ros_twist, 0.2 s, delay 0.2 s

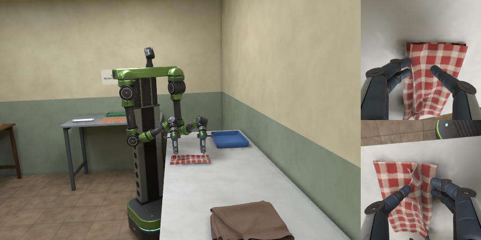R 372 1 56, 17 -6 -98, -85 49 -18, 36, tips 0 -27 146, 12 26 147, -12 26 147. L 496 168 56, 16 -11 -98, 81 -55 19, 35, tips 0 27 146, 12 -25 147, -12 -25 147. Base. Camera 1992 -1003 709, -82 53 -21, 55 83 -4

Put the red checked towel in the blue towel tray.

right_twist: {linear: {x: 0.000, y: -0.004, z: 0.009}, angular: {x: 0.00, y: 0.03, z: 0.00}}
right_gripper: {position: 0.042}
right_thumb: {thumb_x: 0.000, thumb_y: 0.000, thumb_z: 0.000}
right_index: {index_x: 0.000, index_y: 0.000, index_z: 0.000}
right_middle: {middle_x: 0.000, middle_y: 0.000, middle_z: 0.000}
left_twist: {linear: {x: 0.001, y: -0.001, z: 0.007}, angular: {x: 0.02, y: 0.02, z: 0.00}}
left_gripper: {position: 0.041}
left_thumb: {thumb_x: 0.000, thumb_y: 0.000, thumb_z: 0.000}
left_index: {index_x: 0.000, index_y: 0.000, index_z: 0.000}
left_middle: {middle_x: 0.000, middle_y: 0.000, middle_z: 0.000}
cmd_vel: {linear: {x: 0.000, y: 0.000}, angular: {z: 0.00}}
